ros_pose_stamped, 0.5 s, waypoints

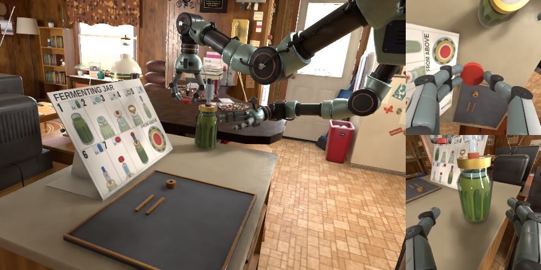R 595 -25 106, 54 81 -23, 83 -56 0, 115, tips 0 -67 145, 12 65 147, -12 65 147. L 634 201 225, 0 1 -100, -88 -47 -1, 34, tips 0 25 145, 12 -25 147, -12 -26 147. Base. Camera 6 908 399, 58 -75 -31, -78 -63 6
right_pose: {position: {x: 0.5951, y: -0.0248, z: 0.1058}, orientation: {x: -0.693, y: -0.369, z: -0.545, w: 0.292}}
right_gripper: {position: 0.1151}
right_thumb: {thumb_x: 0.0000, thumb_y: -0.0669, thumb_z: 0.1451}
right_index: {index_x: 0.0115, index_y: 0.0652, index_z: 0.1467}
right_middle: {middle_x: -0.0115, middle_y: 0.0654, middle_z: 0.1468}
left_pose: {position: {x: 0.6345, y: 0.2014, z: 0.2246}, orientation: {x: -0.858, y: 0.514, z: 0.000, w: 0.004}}
left_gripper: {position: 0.0336}
left_thumb: {thumb_x: 0.0000, thumb_y: 0.0254, thumb_z: 0.1454}
left_index: {index_x: 0.0115, index_y: -0.0248, index_z: 0.1466}
left_middle: {middle_x: -0.0115, middle_y: -0.0258, middle_z: 0.1466}
base: {forward: 0.0000, left: 0.0000, turn_left: 0.000}

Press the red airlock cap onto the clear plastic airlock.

right_pose: {position: {x: 0.5950, y: -0.0248, z: 0.1058}, orientation: {x: -0.693, y: -0.369, z: -0.545, w: 0.293}}
right_gripper: {position: 0.1161}
right_thumb: {thumb_x: 0.0000, thumb_y: -0.0675, thumb_z: 0.1453}
right_index: {index_x: 0.0115, index_y: 0.0660, index_z: 0.1466}
right_middle: {middle_x: -0.0115, middle_y: 0.0658, middle_z: 0.1467}
left_pose: {position: {x: 0.6487, y: 0.0959, z: 0.2780}, orientation: {x: -0.750, y: 0.662, z: 0.000, w: 0.005}}
left_gripper: {position: 0.0192}
left_thumb: {thumb_x: 0.0000, thumb_y: 0.0087, thumb_z: 0.1401}
left_index: {index_x: 0.0115, index_y: -0.0119, index_z: 0.1427}
left_middle: {middle_x: -0.0115, middle_y: -0.0118, middle_z: 0.1427}
base: {forward: -0.0002, left: 0.0001, turn_left: 0.000}
